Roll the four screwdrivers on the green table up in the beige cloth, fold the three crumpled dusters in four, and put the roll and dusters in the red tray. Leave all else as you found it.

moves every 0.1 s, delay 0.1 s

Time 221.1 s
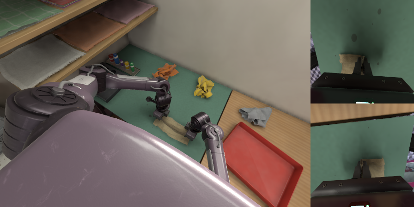C559 R551686305499600498444498417004e553622219 L509686333499600498557502582006e441590329 E535559

R502500500 L500499500
R501497500 L500496500
R501493499 L500492500
R500489498 L500488499
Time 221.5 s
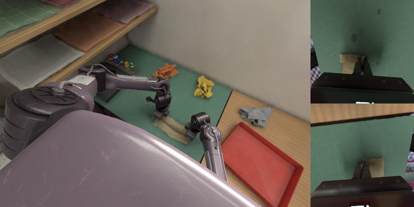C559 R551685305499600498444498417004e552622217 L509685333499600498557502582006e440589328 E535559

R499487498 L500487498
R499487498 L500487498
R500487498500500501500 L500487499500499501500
R501488499499500501500 L500488499
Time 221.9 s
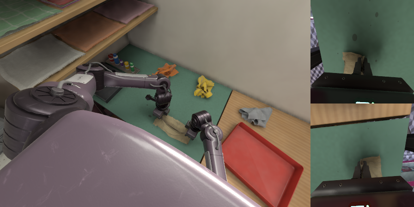C559 R551680305500600499444499417004e550622216 L509680333499600499556502583006e440588329 E535559

R501488500 L501488499499500501500
R501488500499500500500 L501487500e504491506
R500488499 L501487499e504489507
R500488499500500501500 L501488500499500501500e503491506
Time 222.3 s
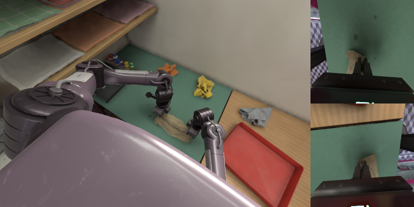C559 R551675305499600497444497417004e548622217 L509675333498600497556503583006e440585330 E535559

R501488499 L501488499e504492506
R501488500499500501500 L501488499e503491506
R501490500e500499504 L501490500e503492505
R501494500 L500494500e504493504
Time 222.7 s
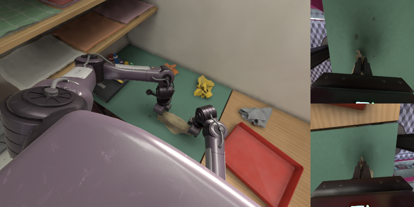C559 R551670305497600496444495417004e545621218 L509670333497600496556504583006e441581333 E535559

R501497499 L500497499
hold
hold
hold
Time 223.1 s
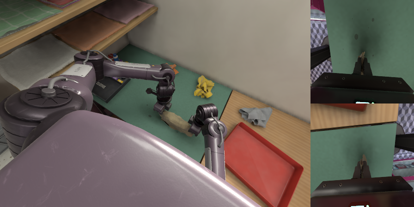C559 R551668305497600496444495417004e545621218 L509668333497600496556505583006e441579334 E535559

hold
hold
hold
hold
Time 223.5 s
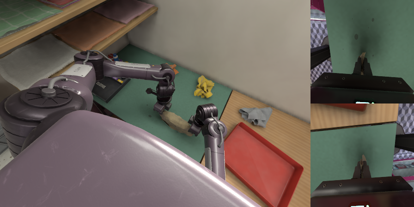C559 R551668305497600496444495417004e545621218 L509668333497600496556505583006e441579334 E535559

hold
hold
hold
hold
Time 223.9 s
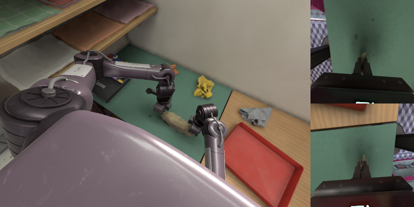C559 R551668305497600496444495417004e545621218 L509668334497600496556505583006e441579334 E535559

R503497497 L503497496
R506495494 L506495494e508496503
R509494492 L510493492500500500500e512492506
R511494490 L512493491e514492506
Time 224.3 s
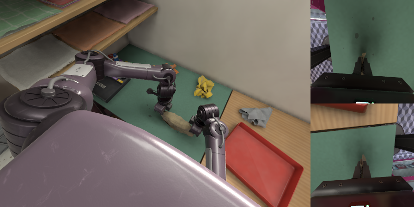C559 R553667304497600496444495417004e545621217 L511668332497600496556505583006e443578335 E535559

R513495489 L513494490e516492506
R513497489 L513496489e517491506
R513499489 L513498489e517492505
R513500489 L513500489e518493504
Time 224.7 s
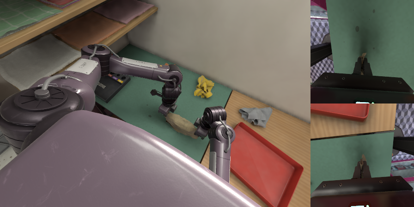C559 R558665300497600496444495417004e544622215 L516665329497600496556505583006e449574337 E535559

R513502489 L512502489e518494503
R512504489 L512503489e518495502
R511505489 L511505489e517494502
R508507489 L507507489e514499500
